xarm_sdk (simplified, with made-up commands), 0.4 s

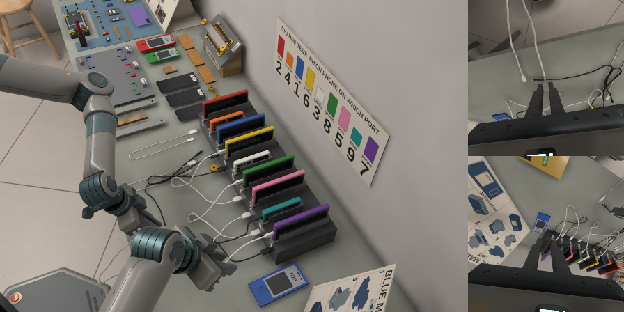R 593 -386 261, 51 15 -85, -27 96 1, 25. L 495 -113 58, 43 -3 -90, 7 100 -1, 15. Base. Camera 435 -801 1122, 26 60 -75, 92 -40 0
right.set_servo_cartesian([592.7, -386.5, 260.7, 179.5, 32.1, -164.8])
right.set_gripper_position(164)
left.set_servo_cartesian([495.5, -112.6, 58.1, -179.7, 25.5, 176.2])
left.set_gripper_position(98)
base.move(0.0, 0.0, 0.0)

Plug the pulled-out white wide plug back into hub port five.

right.set_servo_cartesian([592.7, -386.7, 260.6, 179.5, 32.1, -164.8])
left.set_servo_cartesian([466.5, -18.3, 78.8, -180.1, 25.2, 176.1])
left.set_gripper_position(0)
